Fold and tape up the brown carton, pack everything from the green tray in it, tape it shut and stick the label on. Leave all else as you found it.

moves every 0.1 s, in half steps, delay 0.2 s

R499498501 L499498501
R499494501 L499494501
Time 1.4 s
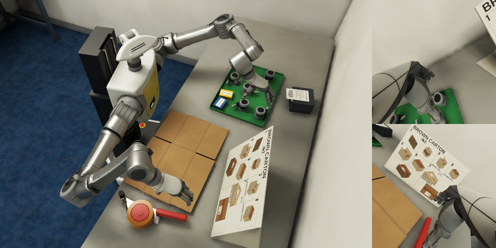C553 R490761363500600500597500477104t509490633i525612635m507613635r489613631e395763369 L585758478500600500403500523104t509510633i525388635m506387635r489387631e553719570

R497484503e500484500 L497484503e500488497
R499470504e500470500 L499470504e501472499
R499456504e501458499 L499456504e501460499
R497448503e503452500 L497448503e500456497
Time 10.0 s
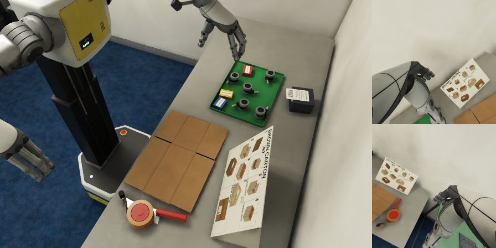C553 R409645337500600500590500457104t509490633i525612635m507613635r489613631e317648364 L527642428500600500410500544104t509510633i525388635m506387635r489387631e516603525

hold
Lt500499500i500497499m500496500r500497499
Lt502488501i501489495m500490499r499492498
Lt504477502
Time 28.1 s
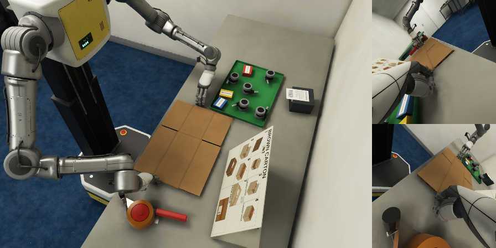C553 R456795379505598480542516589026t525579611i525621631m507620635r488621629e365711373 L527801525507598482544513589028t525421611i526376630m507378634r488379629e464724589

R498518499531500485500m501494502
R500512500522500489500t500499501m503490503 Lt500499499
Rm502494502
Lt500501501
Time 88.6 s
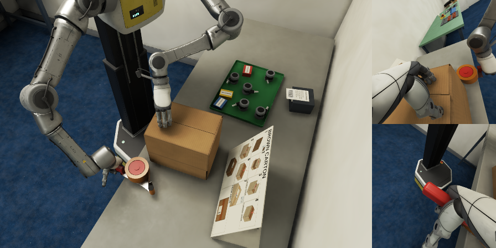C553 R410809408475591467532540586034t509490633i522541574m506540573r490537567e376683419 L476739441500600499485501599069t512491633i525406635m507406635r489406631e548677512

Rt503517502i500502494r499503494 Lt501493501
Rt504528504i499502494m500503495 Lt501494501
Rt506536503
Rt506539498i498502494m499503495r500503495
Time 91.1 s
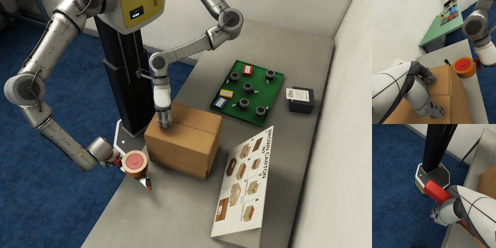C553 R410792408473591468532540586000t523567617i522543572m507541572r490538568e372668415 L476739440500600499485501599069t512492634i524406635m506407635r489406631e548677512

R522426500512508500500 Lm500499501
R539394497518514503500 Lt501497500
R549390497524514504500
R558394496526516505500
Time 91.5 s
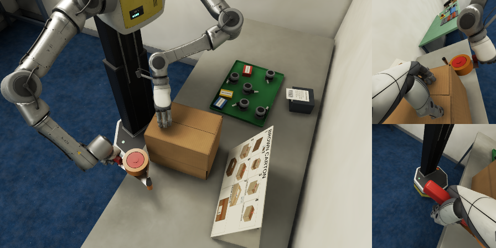C553 R413782408470592474535535587000t523567617i522543572m507541572r490538568e371664414 L476739440500600499485501599069t512491634i524406635m506407635r489406631e548677512

R562398497528518505500
R565398498530518505500 Lm499498502
R568400496530518505500
R570404496529518507500
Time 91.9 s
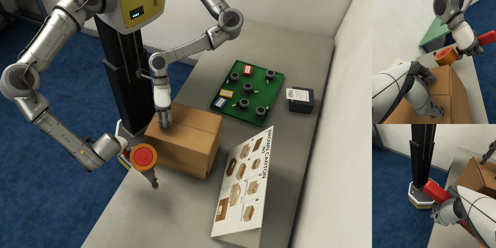C553 R425760408463593497544520588000t523567617i522543572m507541572r490538568e375657411 L476739440500600499485501599069t512492634i524406635m507407635r489406631e548677512

R571408499529520507500
R573410499531520508500
R575410500531520508500
R575412500531520508500e555506488 Lm500497501
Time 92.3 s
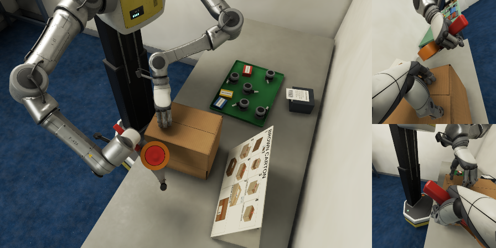C553 R440739408458588524555504583000t523567617i522543572m507541572r490538568e383655408 L476739440500600499485501599069t512492634i524406635m506407635r489406631e548677512

R577416500531522508500e557506490
R577418502531522508500e556510492
R579420504531520508500e558512494 Lt500498500
R580422507533520508500e558514496 Li501500500
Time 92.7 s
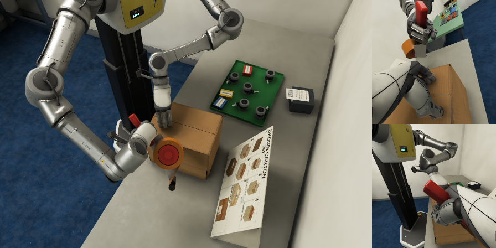C553 R457720409458575551568489572000t523567617i522543572m507541572r490538568e395656405 L476739440500600499485501599069t512491634i524406635m507407635r489406631e548677512

R584426509531520506500
R585430512531520508500 Li501501500m499497502
R587432514531522508500
R590438519529522507500 Lm499496502
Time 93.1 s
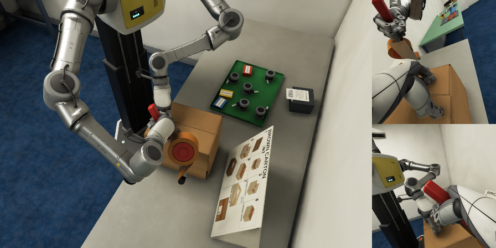C553 R475702411463556574579478557000t523567617i522543572m507541572r490538568e408659404 L476739440500600499485501599069t512492634i525406635m507407635r489406631e548677512

R592444521527520507500
R595446524527518507500
R597450526528520505500 Li499500500
R599452528526520505500
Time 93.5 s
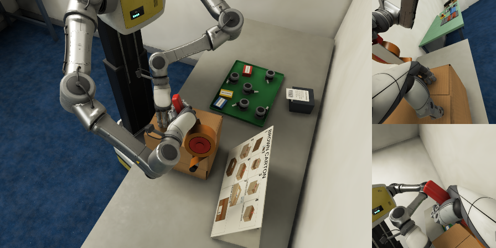C553 R496688415471533590588473538000t523567617i522543572m507541572r490538568e418662405 L476739440500600499485501599069t512492634i525407635m506407635r489406631e548677512

R596454530523518506500i499502495m499504496r500503494
R597458534523518506500i498501493m498503496r500502493 Lm499495502
R599466538521518506500r501502491
R593490548515514505500t506523479i498501493m498503496
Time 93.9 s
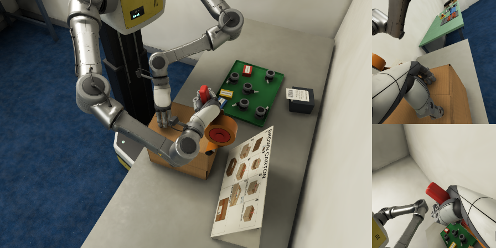C553 R517677421482512598594472521000t523569616i522544572m506541571r489538568e429666407 L476739440500600499485501599069t512492634i524407635m506407635r489406631e548677512

R579528557510510502500m499503496r501501491
R558566549508508503500m500503496
R535592523503506507500
R520594504501502508500
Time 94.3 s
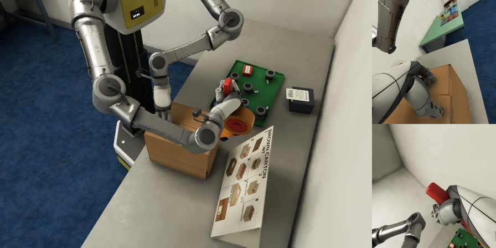C553 R536678431490498599596474510000t523569616i522544572m505541571r490538566e439671412 L476739441500600499485501599069t512491634i524407635m506406635r489406631e548677512

R513578498499500506500 Lt500499500
R504554503497500504500 Lt500499501
R488528508498502502500
R478510510 Lm500495501
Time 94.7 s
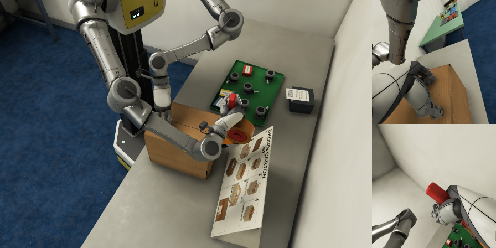C553 R541696431491495599598480508000t523569616i522544572m505541571r490538566e449682420 L476739440500600499485501599069t512492634i524407635m506407635r489406631e548677512

R474500511
R473498513 Lm500494501
R475498512
R482498509
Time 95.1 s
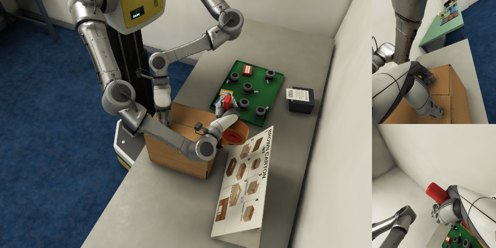C553 R536699433492495600598480507000t523569616i522544572m505541571r490538566e444684418 L476739441500600500485500599069t512491634i524407635m506407635r489406631e548677512

R491498506 Lt500500499
hold
hold
Lm499493502
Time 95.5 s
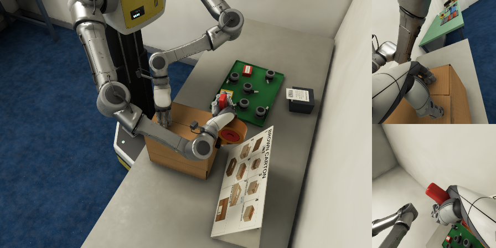C553 R533699435491496600597478508000t523568616i522544572m505541571r490538566e439684417 L476739440500600499485501599069t512492634i524407635m507407635r489406631e548677512

R495488503 Lt500499501
R491468506499502504500 Li501500500
R489454506
R491450504
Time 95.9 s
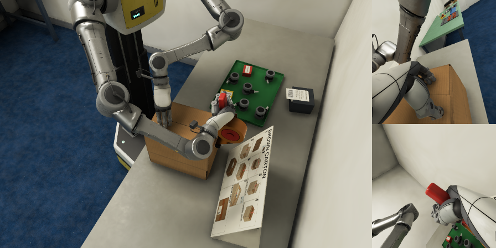C553 R533697435491496600597477508000t523568616i522544572m505541571r490538566e439683416 L476739441500600499485501599069t512492634i524407635m507407635r489406631e548677512

R489456506499502504500
R477464512498502500500 Li499500500
R467474516496502497500 Lm499493502
R458484519497502495500
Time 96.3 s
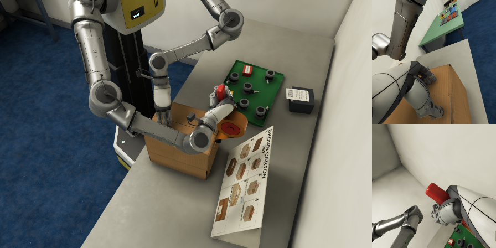C553 R531688436491498600596474509000t523568616i522544572m505541571r490538566e434679413 L476739441500600499485501599069t512492634i525407635m506407635r489406631e548677512

R456494520497502495500i501502496m501503498r499503497 Lm500492502
R453498522498502500500i501501494m502504498r499503496e451494491
R451504522501502504500i501501493m502505498r499503494e448496493
R452508520501502504500r500501492e448502497
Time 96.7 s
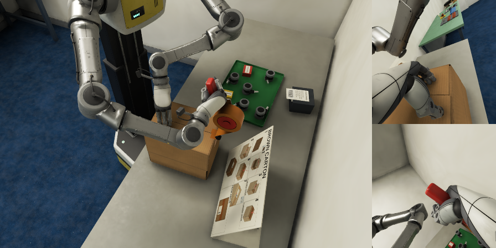C553 R523685439490504599593464510000t523568616i522544572m506541571r489539567e425678411 L476739441500600499485501599069t512491634i524407635m506407635r489406631e548677512

R451510522503502507500r501501491e445504498 Lt500501500m499492502
R451512522504504509500m500504497e447504498
R454516518506504509500m499504496r502502491e449506501
R456516516507502507500e453508504
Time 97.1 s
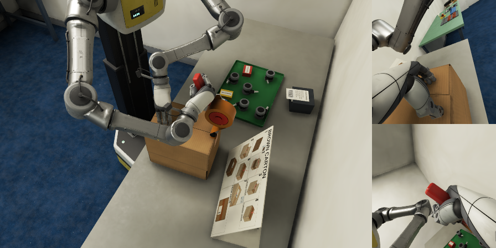C553 R512685443491509599590458512000t523568616i523544572m507542571r489539567e416677410 L476739441500600499485501599068t512491634i524407635m507406636r489406631e548677512

R456516516507500505500e457508504 Lt500503500
R456516516508500503500e456508506
R456516518508502503500e456508506 L512504512t499503500m499494501e511494506
R456514518508502503500 L524478525502500500500t499504500
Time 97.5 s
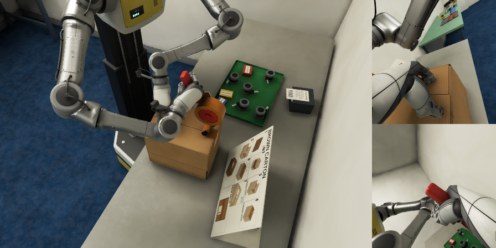C553 R504686447492512599589456513000t523568616i523544572m506541571r490539567e405677410 L476739441500600499485501599068t512490634i524407635m506405636r489406631e548677512

R467512516 L541466542502504500500t500501500
R483510513 L554476563502506500500t500499500m501504499
R496508509 L562492574502508500500m501506499e568486561
L562498574500508500500e567484567
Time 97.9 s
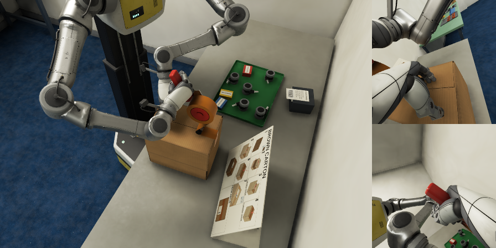C553 R495687449493514599586452513000t523568616i523544572m506541571r490539567e397677410 L482735447500600499487501599074t511493634i524407635m506400637r489406631e554674515

R499508504510500510500 L552506562500506500500m500503499e552490560
L534520545502504500500
R480512507509500508500 L519530528502504500500
R454516518508500503500 L508532512
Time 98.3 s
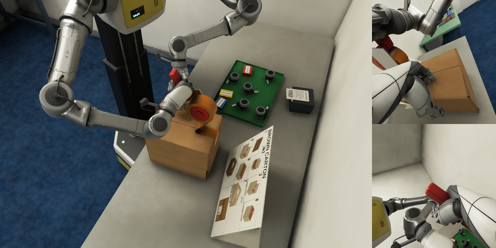C553 R495687450492514599587452513000t523568616i523544572m506541571r490539566e396677410 L493735460500600499492501600070t512492634i524407635m506406635r489406631e568672529

R436520527506500499500 L501526504
R429520530506500499500 Lm500499501
R432520528508500499500 Li501499500
R432522526508500499500 L502516502
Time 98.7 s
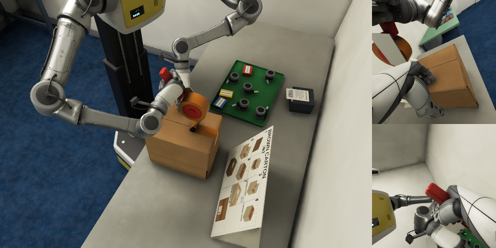C553 R485689454493517598584447515000t523568616i523544572m506541571r490539566e389676412 L495740463500600498494502600070t512492634i524406635m506406634r489406631e570675534

R432522526506500499500 Li501500501
R432520528506500501500 Li501500501m501500502
R432518528506500501500
R432520528506500501500
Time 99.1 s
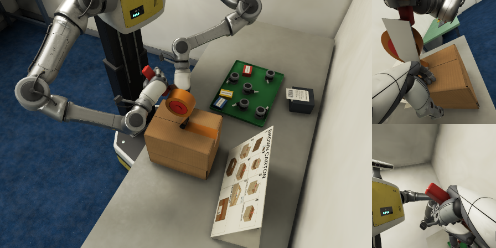C553 R472692459495520598579441516000t523568616i523544572m506541571r490539566e376675415 L495740463500600497494503600070t512492634i524407635m506407634r489406631e570676535

R432518528506500501500 Lm500499502
R432518528506498499500
R432518528506498499500 Li501499500
R432518528506500499500
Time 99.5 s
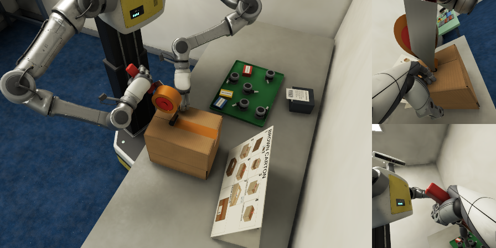C553 R456695465497523597574436518000t523568616i523544572m506541571r490539566e364671420 L495740463500600496494503600069t512492634i525407636m507407635r489406631e570676535

R430516528504500499500
R432516528504498501500
R438516525504498499500
R452518520502498498500 Lm499498502
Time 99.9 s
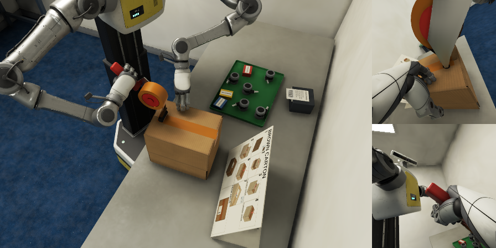C553 R441698471498526597569430520000t523568616i523544572m506541571r490539566e354666424 L495740463500600497494503600069t512492634i525407635m507407635r489406631e570676535

R461518515502498498500
R465518514502500498500
R467520512503500496500
R467524512501498496500
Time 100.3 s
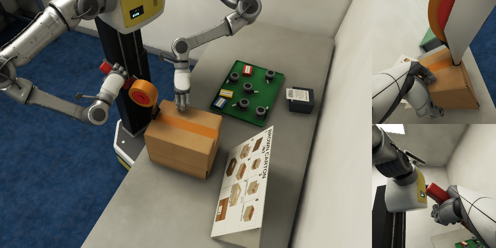C553 R431701475500528596564426522000t523568616i523544572m506541571r490539567e348662428 L495740463500600497494503600069t512492634i525407635m506407635r489406631e570676535

R474530511499498496500 Li500499500
R478530510499498492500
R482532509496500489500 Lm500497503
R488534508492500486500
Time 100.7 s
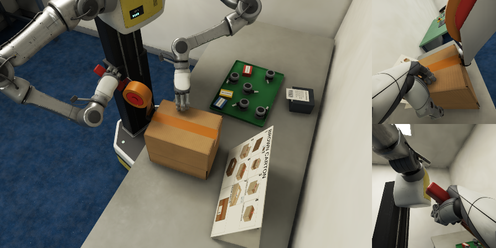C553 R424707477501528596560423522000t523569616i523544572m506541571r491538566e346662430 L495740463500600497494503600069t512492634i525407635m506407635r489406631e570676535

R502530502492498486500
R520522493494498489500
R524512492 Li500501500
R517502495495500495500 Lm501497502
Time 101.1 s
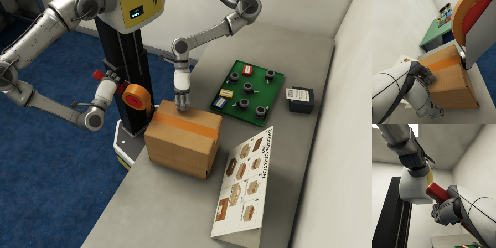C553 R423714478503530595554419524000t523569616i523544572m506541571r491538567e346668432 L495739463501600497494503600070t512492634i525406635m506407635r489406631e570676535

Lm502498502
R507498497
Lm502499502
R505506497
R502516498
